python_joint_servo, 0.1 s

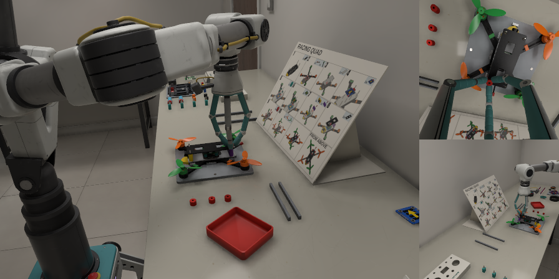R joints 115 38 -99 92 -79 89 156, 580 -109 58, 1 0 -100, 21 98 1, 10, tips 0 -11 199, 10 6 199, -10 6 199. Torso joints 210. Base. Camera 468 -860 428, 7 90 -42, 99 -11 -8
arm.servo_j([2.007, 0.661, -1.735, 1.612, -1.384, 1.547, 2.716])
arm.gripper.move(0.010)
arm.move_thumb(0.000, -0.011, 0.199)
arm.move_index(0.010, 0.006, 0.199)
arm.move_middle(-0.010, 0.006, 0.199)
torso.move(0.210)
base.move(0.000, 0.000, 0.000)

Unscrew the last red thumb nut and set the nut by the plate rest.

arm.servo_j([1.992, 0.662, -1.712, 1.609, -1.391, 1.559, 2.394])
arm.gripper.move(0.000)
arm.move_thumb(0.000, -0.001, 0.196)
arm.move_index(-0.002, -0.001, 0.195)
arm.move_middle(0.002, -0.001, 0.194)
